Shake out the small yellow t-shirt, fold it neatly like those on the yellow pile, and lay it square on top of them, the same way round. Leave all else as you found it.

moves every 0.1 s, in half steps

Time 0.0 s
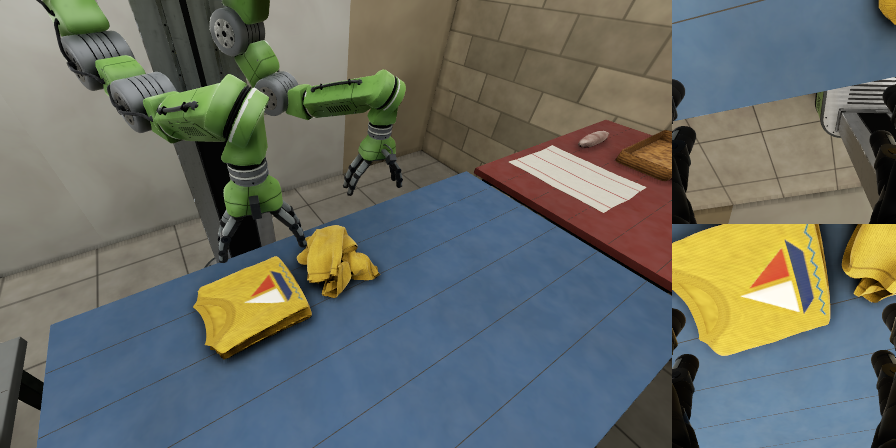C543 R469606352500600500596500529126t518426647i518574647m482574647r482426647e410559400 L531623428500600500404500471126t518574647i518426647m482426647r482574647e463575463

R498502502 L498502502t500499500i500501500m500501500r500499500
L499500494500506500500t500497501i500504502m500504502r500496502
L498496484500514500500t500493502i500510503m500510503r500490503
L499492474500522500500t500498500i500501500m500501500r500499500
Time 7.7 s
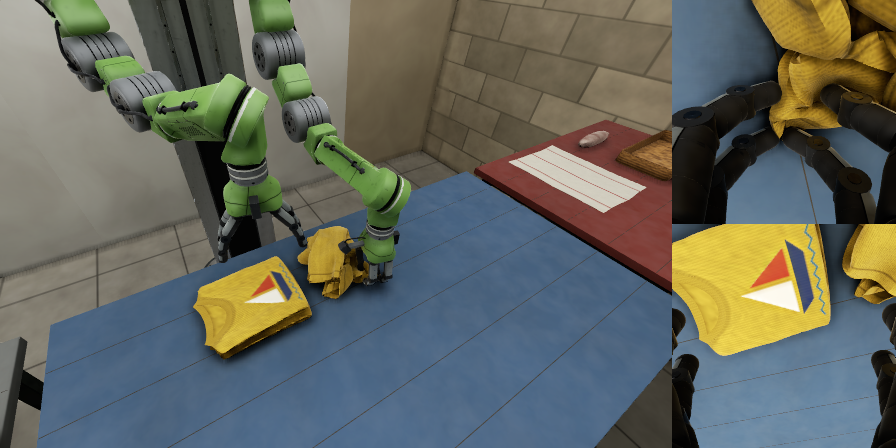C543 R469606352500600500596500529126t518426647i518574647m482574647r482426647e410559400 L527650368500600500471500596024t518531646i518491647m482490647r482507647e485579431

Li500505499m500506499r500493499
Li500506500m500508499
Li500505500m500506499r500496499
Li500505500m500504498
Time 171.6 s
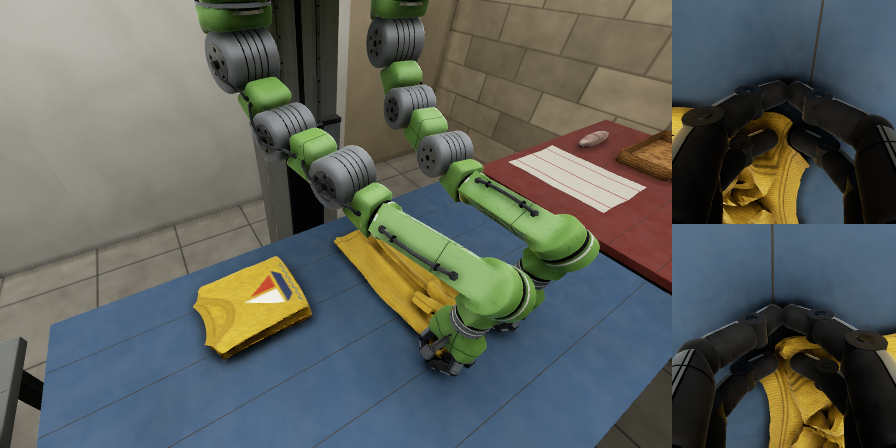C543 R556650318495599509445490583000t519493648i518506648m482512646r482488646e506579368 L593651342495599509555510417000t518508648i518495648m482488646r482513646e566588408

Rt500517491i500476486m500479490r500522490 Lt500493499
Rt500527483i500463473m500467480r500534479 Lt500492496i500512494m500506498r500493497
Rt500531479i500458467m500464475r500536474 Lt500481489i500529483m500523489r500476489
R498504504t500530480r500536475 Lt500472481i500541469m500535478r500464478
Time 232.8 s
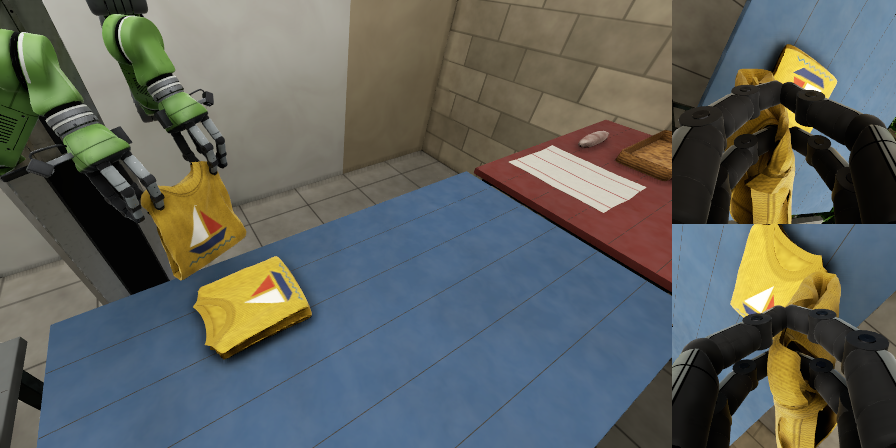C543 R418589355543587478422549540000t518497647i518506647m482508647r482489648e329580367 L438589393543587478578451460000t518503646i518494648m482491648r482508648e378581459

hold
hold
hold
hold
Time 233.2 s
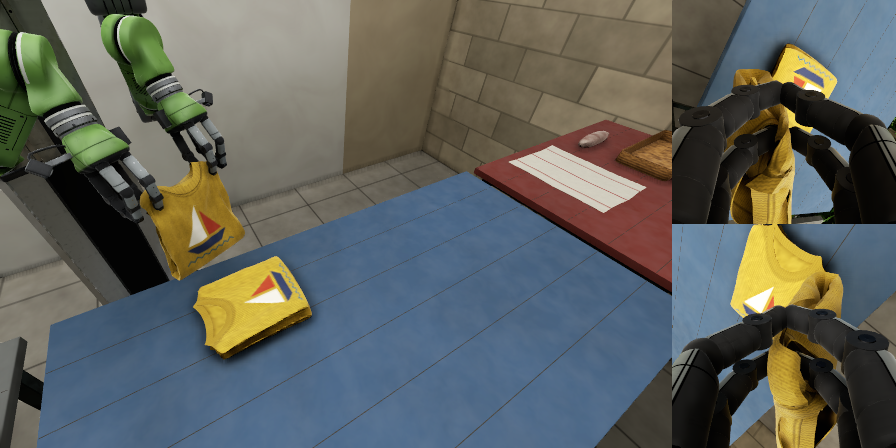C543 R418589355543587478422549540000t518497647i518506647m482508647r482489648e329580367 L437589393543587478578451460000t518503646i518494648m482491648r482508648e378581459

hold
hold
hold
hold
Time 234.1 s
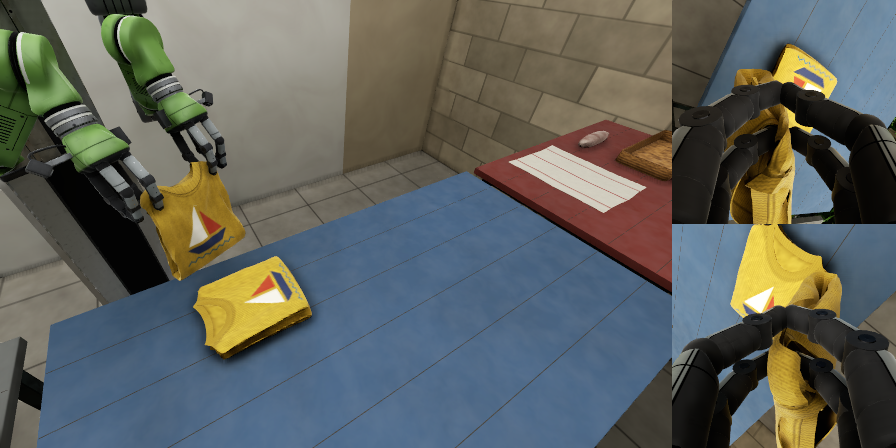C543 R418589355543587478422549540000t518497647i518506647m482508647r482489648e329580367 L437589393543587478578451460000t518503646i518494648m482491648r482508648e378581459

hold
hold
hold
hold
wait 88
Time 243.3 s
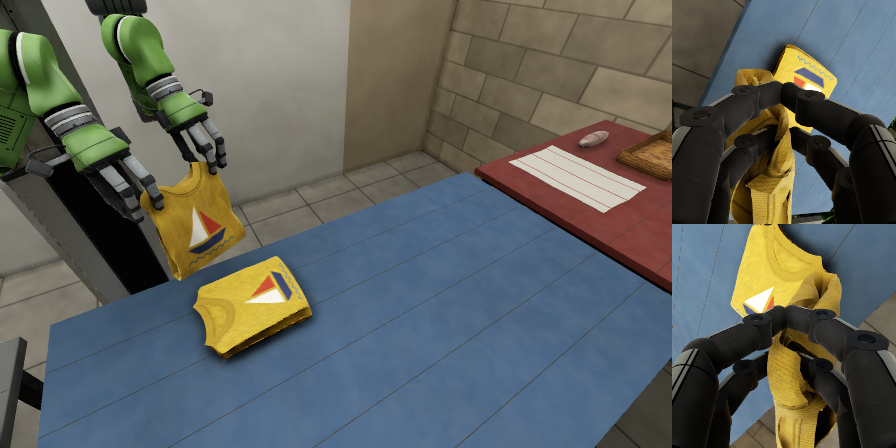C543 R418589355543587478422549540000t518497647i518506647m482508647r482489648e329580367 L437589393543587478578451460000t518503646i518494648m482491648r482508648e378581459

R511502495500496500500 L504502498500496500500
R523502491500490500500 L508502497500490500500
R532502488500486502500 L512502497500486502500
R536502486502484502500 L515500496500484502500
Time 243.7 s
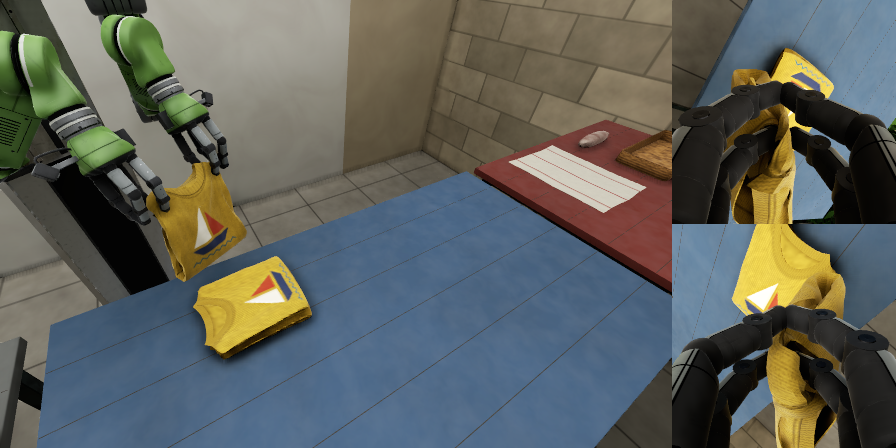C543 R422589353544588481419548535000t518497647i518506647m482508647r482489648e333580367 L439589393544588480580452465000t518503646i518494648m482491648r482508648e379581457

R542500485502482500500 L517502494500482502500
R546502483500480500500 L517502492500480502500
R550502482500478502500 L519502492500478502500
R554502482500476502500 L519500490500476502500
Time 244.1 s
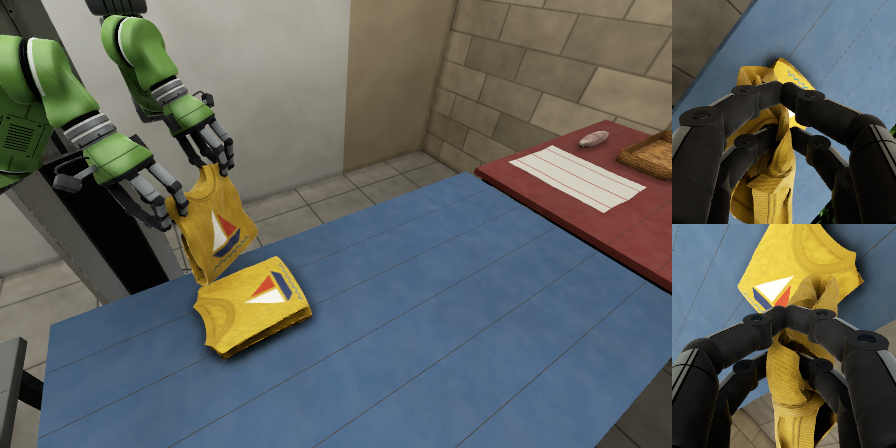C543 R432589350545589488414546523000t518497647i518506647m482508647r482489648e343579366 L443589391545588487585453477000t518503646i518494648m482491648r482508648e382579453

R557502480500476500500 L519502488498476502500
R559502481500474500500 L519502488498474502500
R561500481500472500500 L520502486498472502500
R562500483500470500500 L520504484498472502500
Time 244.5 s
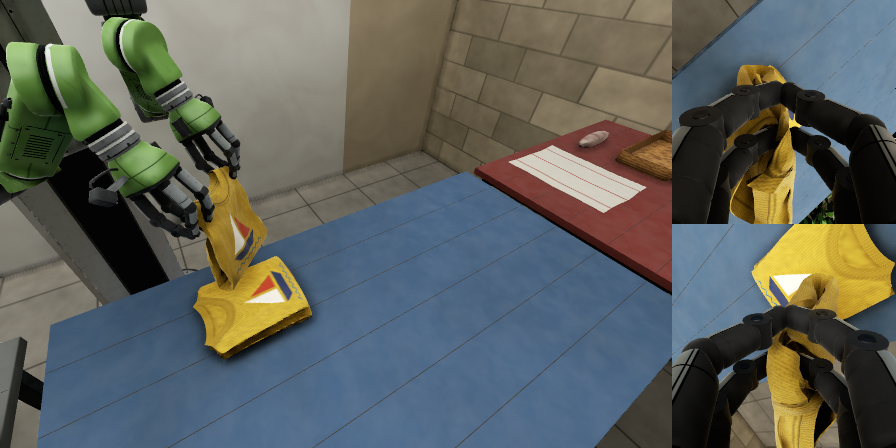C543 R445589346545589497411545506000t518497647i518506647m482508647r482489648e355577362 L448589389545589495589455494000t518503646i518494648m482491648r482508648e386576447

R562502483500470502500 L518504482498472502500
R562504483500470502500 L518502482498472502500
R562504485500470500500 L518504480498472502500
R562504485500470500500 L519506478496472502500
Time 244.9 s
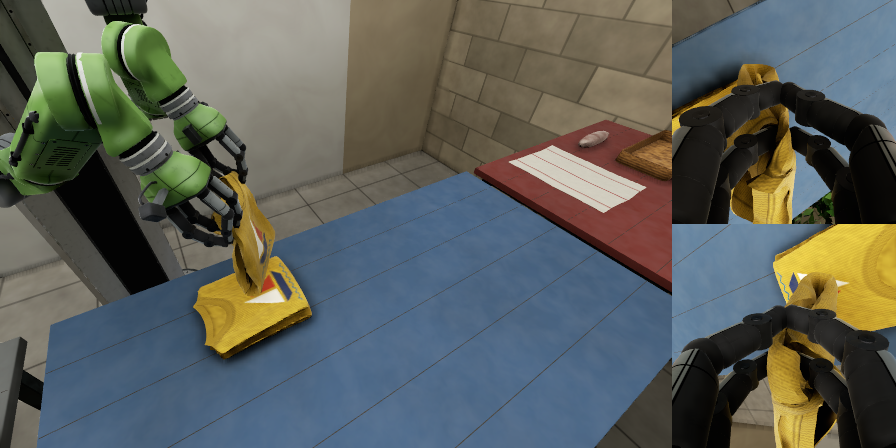C543 R459590342542590507411543486000t518497647i518506647m482508647r482490648e368572357 L452590385544590504589456514000t518503646i518494648m482491648r482508648e390572440

R562506487500472502500 L519508478496472504500
R560508489498472502500 L519508476496474502500
R555510490498472500500 L517510476496474502500
R551512492500474500500 L513512477496476502500
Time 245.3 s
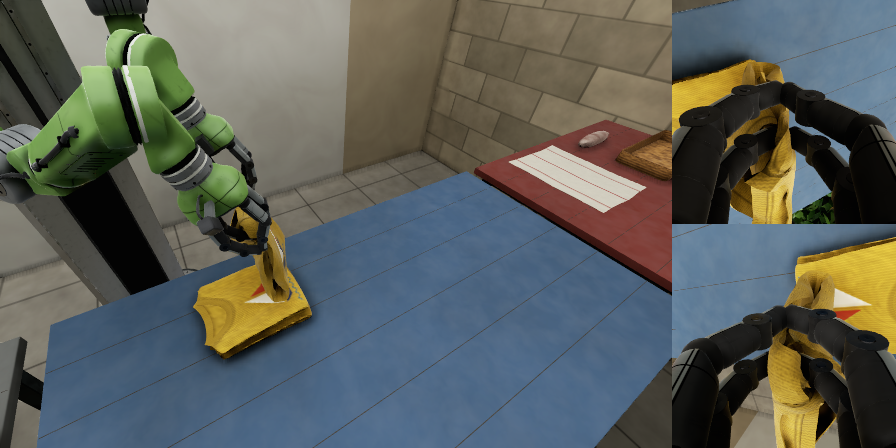C543 R470591339538591514414541469000t518497647i518506647m482508647r482490648e381565352 L456591380541591509585458531000t518503646i518494648m482491648r482508648e394568433

R545512495500476500500 L510512479496478500500
R539512496498478500500 L508512481496478498500
R530516497498480498500 L506516483496480498500
R526518499500482498500 L502518484498484500500
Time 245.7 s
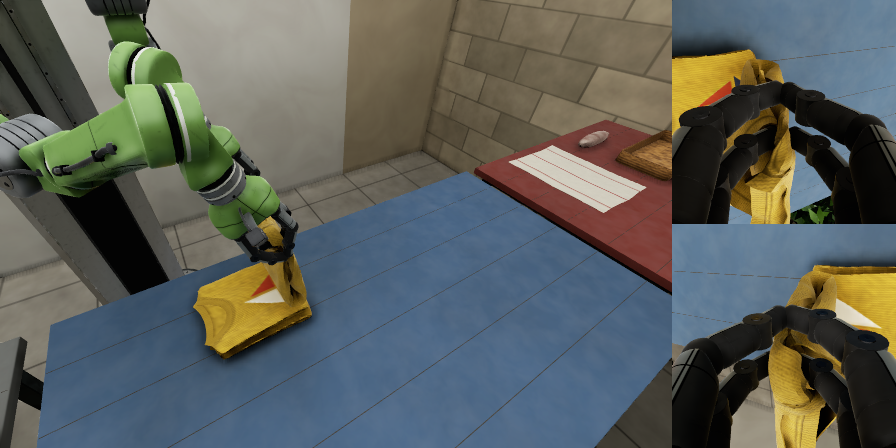C543 R481594338534592521422540453000t518497647i518506647m482508647r482490648e390560348 L459595375539591515578459547000t518503646i518494648m482491648r482508648e397566427

R520520500500486498500 L501520488498486500500
R516518500498488498500 L501518490498490500500
L499512494498494500500
R500502502500498500500
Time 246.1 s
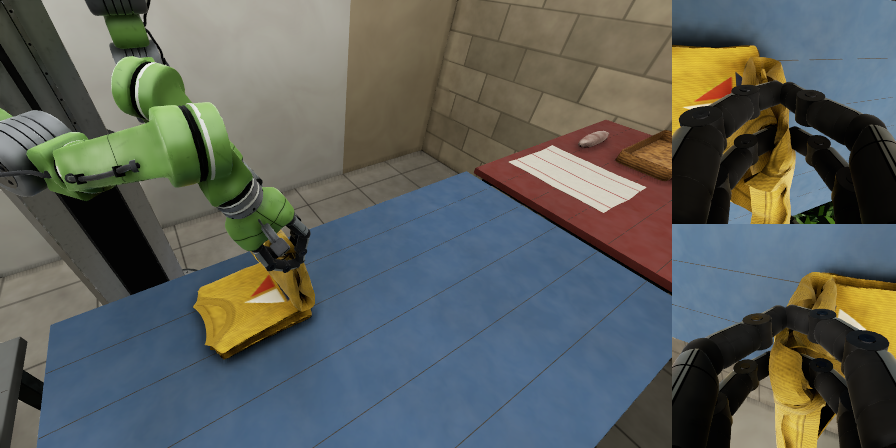C543 R485598338533591524426541446000t518497647i518506647m482508647r482490648e393558347 L459598373538591517574460554000t518503646i518494648m482491648r482508648e398566425

R498500502
hold
L500500502
hold
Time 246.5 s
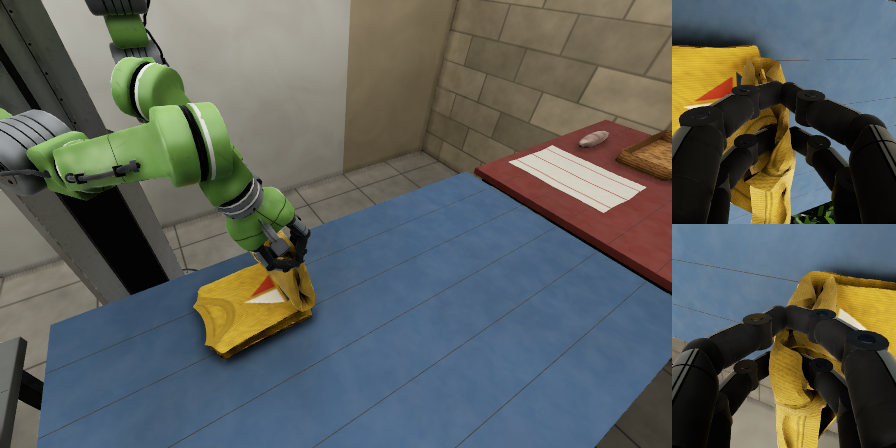C543 R485598338532591524426540446000t518497647i518506647m482508647r482490648e393558347 L459598373538591517574460554000t518503646i518494648m482491648r482508648e398566425

hold
L498500504
hold
hold
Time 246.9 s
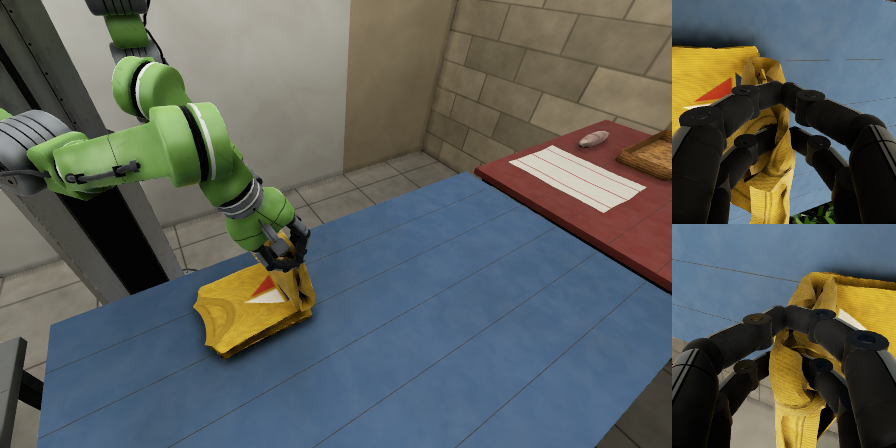C543 R485598338533591524426540446000t518497647i518506647m482508647r482490648e393558347 L459598373538591517574460554000t518503646i518494648m482491648r482508648e398566425

hold
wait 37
R503508512 L503508512
R505514523 L505514523500500498500
R501520522 L503522523
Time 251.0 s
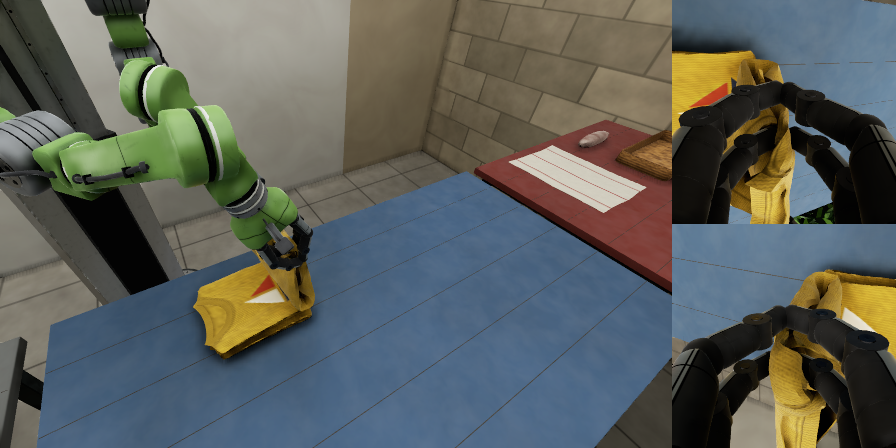C543 R486600341532591524426540446000t518497647i518506647m482508647r482490648e393558348 L460600376538591517574459554000t518503646i518494648m482491648r482508648e398567427

R496526514 L498526514498500498500
R490532501 L488530503
R481534492 L479534492498502500500
R472532483 L472534483498502500500
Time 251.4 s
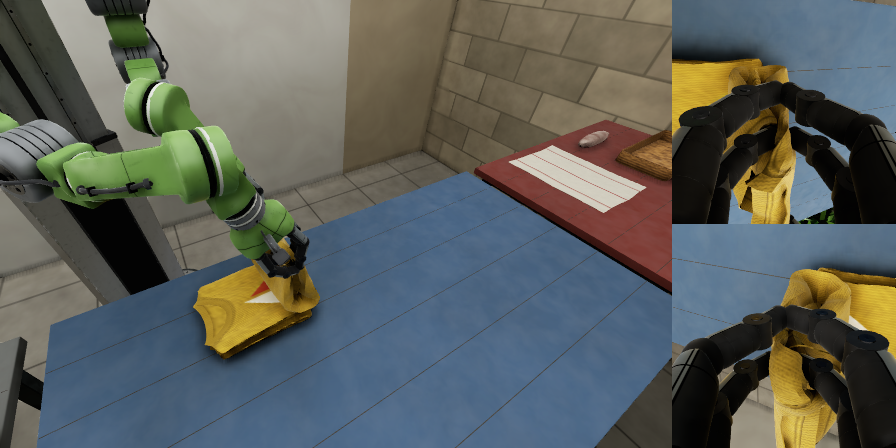C543 R483606340532591524426540446000t518497647i518506647m482508647r482490648e391562349 L457607376538591515574460554000t518503646i518494648m482491648r482508648e396571430

R468528478 L468528478
R464528478 L465526476496500500500
R463528476500498500500 L463528474
R465530474 L465530476496500502500
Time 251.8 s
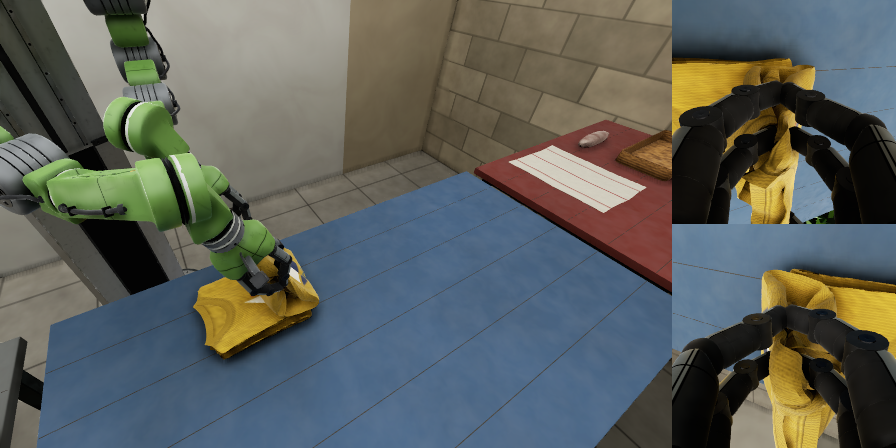C543 R476612335533591524426541446000t518497647i518506647m482508647r482490648e385567348 L450612370539591514574460554000t518503646i518494648m482491648r482508648e394573429

R467534474 L467534476
R469536476 L467536476
R468536478 L467536476496500500500
R468536480 L468538478
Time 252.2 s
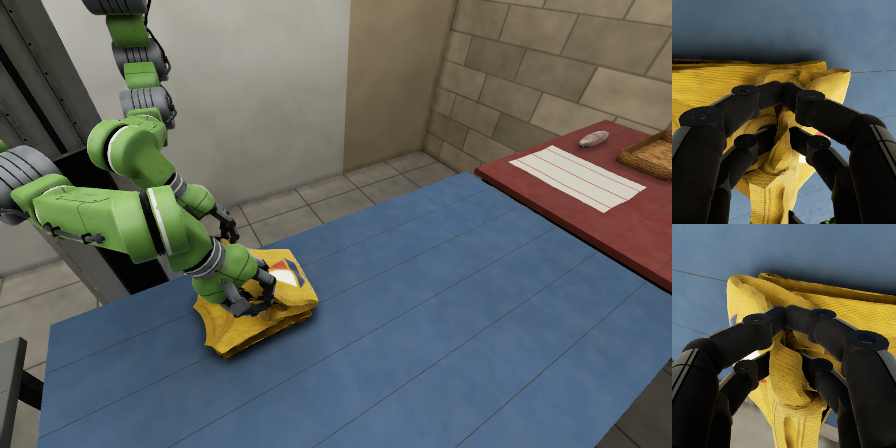C543 R469620330532591525426541446000t518497647i518506647m482508647r482490648e380572346 L443620364539591512574462555000t518503646i518494648m482491648r482508648e392574428

R470538480498498502500e480526498 L470538480496500502500e496504498
R474538481 L474538483
R478538483 L476538483496500500500
R480538486 L478538485
